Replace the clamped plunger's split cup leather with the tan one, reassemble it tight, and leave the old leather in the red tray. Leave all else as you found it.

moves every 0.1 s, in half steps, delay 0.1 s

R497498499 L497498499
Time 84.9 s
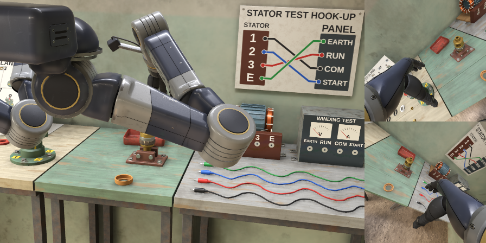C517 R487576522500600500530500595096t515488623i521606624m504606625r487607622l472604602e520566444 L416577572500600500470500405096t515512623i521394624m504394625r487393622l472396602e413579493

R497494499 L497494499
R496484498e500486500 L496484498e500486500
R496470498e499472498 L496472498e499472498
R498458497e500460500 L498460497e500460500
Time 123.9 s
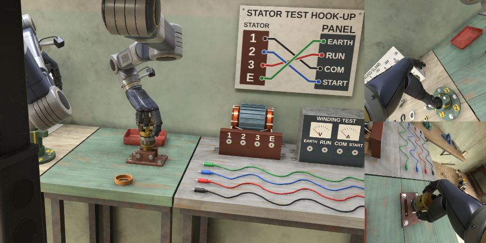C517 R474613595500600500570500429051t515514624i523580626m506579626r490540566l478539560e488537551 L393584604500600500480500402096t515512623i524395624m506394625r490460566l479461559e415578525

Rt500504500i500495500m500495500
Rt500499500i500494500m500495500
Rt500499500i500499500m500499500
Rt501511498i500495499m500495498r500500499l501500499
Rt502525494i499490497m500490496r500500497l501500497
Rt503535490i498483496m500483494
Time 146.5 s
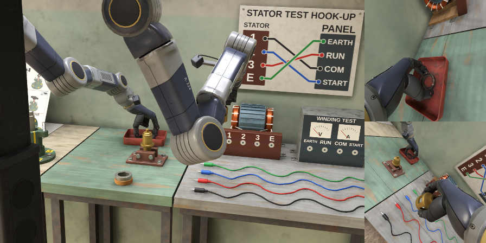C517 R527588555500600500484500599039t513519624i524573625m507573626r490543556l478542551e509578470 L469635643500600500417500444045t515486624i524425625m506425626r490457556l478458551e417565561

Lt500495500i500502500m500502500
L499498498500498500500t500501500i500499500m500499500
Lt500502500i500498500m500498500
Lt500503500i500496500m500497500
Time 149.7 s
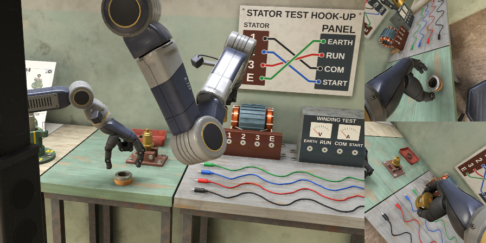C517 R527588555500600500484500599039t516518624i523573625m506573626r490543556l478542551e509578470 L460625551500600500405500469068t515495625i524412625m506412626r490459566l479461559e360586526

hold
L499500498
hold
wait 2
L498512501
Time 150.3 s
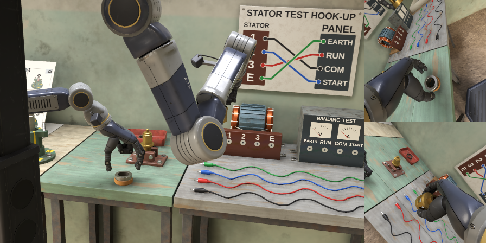C517 R527588555500600500484500599039t516518624i523573625m506573626r490543556l478542551e509578470 L460626551500600500405500469068t515495625i524412625m506412626r490459566l479461559e359586526

L500526503
Rt501534489 L498532501
L499532498e496498508
L496526498
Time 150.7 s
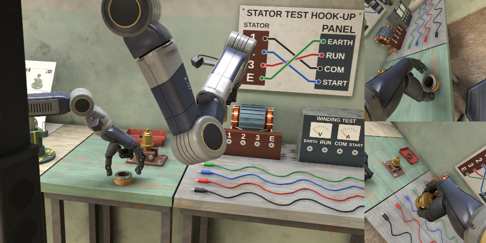C517 R527588555500600500484500599039t516518624i523573625m506573626r490543556l478542551e509578470 L460631551500600500405500469068t515495625i524412625m506412626r490459566l479461559e359586526

L497518500
L497510500
L499502498
hold
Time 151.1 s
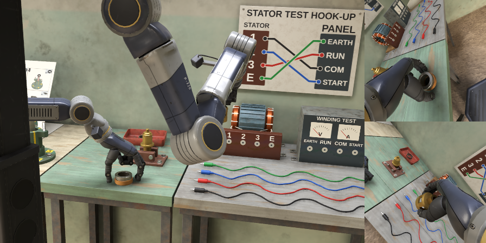C517 R527588555500600500484500599039t515518624i523573625m506573626r490543556l478542551e509578470 L460636551500600500405500469068t515495625i524412625m506412626r490459566l479461559e358585527

hold
Lt500496500i500505500m500505500
hold
Lt500496500i500505500m500505500
Lt500496500i500505500m501505500
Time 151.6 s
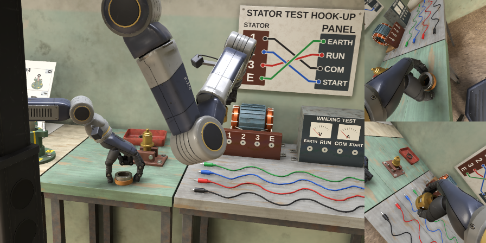C517 R527588555500600500484500599039t515518624i523573625m506573626r490543556l478542551e509578470 L460636551500600500405500469061t515492625i524416625m506416626r490459566l479461559e358585527

Li500505500m501505500
Lt500496500i500505500m500506500
Lt500496500i500505500m500506500
Lt500496500i500505500m500506500
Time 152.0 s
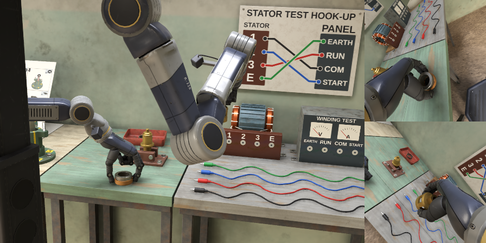C517 R527588555500600500484500599039t515518624i523573625m506573626r490543556l478542551e509578470 L460636551500600500405500469051t515488625i524422625m506422626r490459566l479461559e359585527

Lt500501500i500505500m500503500
Lt500494500i499502500m500503499r500500499
Lt501487498i499504499m500505498r500500497l500499498
Lt501480497i499507498m500508497l501500497
L499488498r500500497l501499497
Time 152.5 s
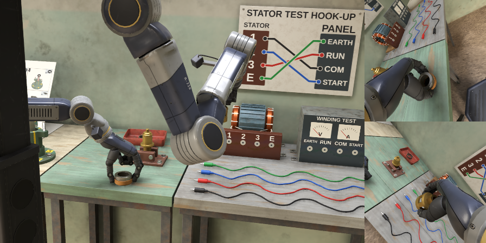C517 R527588555500600500484500599039t515518624i523573625m506573626r490543556l478542551e509578470 L460636551500600500405500469047t515486624i524424625m506425626r490459565l478461558e359585527

L499468498t501481497i499510498m500510497r500500497l501499498
L498444501500498500500t501482497i499510499r500500497l500500498
Ri499483496 L499426506r500500497l500500498
L506420521500494500500
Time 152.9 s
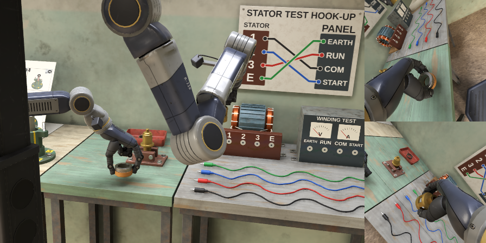C517 R527588555500600500484500599039t515518624i523573625m506573626r490543556l478542551e509578470 L460627551500600500405500468046t515486624i524425625m507425625r490459561l479460555e359586527

L513424541500486500500r500499497l500499498
L518434560500478500500
L520444573500474500500
L521452578501474502500r500499498l500499498
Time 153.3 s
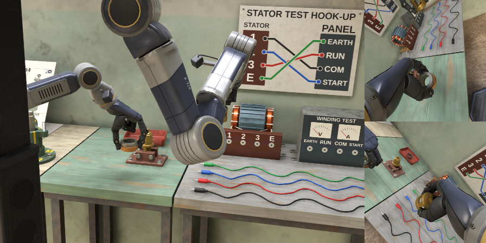C517 R527588555500600500484500599039t515519624i524573625m506573626r490543556l478542551e509578470 L464612562500600500410500457046t515486624i524425625m507425625r490459558l479459553e371588523

L523456576501476502500
L522464575502480499500e598486491
L519474572502486499500m499510498r499499499
L519486565
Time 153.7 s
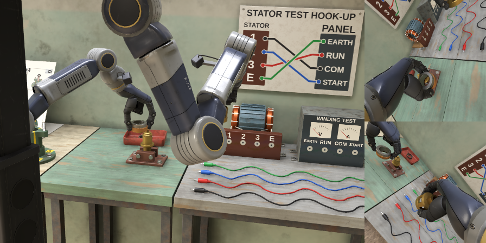C517 R527588555500600500484500599039t515519624i524573625m506573626r490543556l478542551e509578470 L469603579500600500418500442046t515486624i524425625m507425625r490458557l478458551e393586519

L516494559502498499500
L513500548
L510504538
L506508526
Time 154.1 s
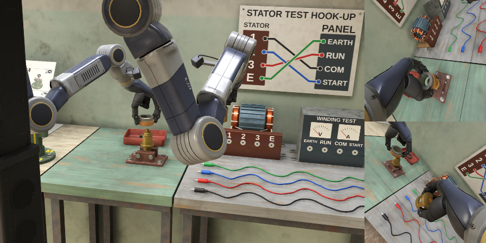C517 R527588555500600500484500599039t515519624i524573625m506573626r490543556l478542551e509578470 L473603592500600500419500441046t515486624i524425625m506426626r490457556l478458551e406582522

L503514513
L500512503
hold
L496500498
